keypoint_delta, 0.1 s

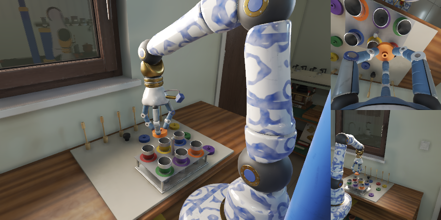R -24 345 603, 8 99 -8, -87 3 -50, 35, tips 0 -26 145, 22 13 145, -21 12 145. Base. Camera 522, 0 42 91, 100 0 0

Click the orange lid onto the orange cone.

R545502515498497479519499504t500504499i494497498m506497498
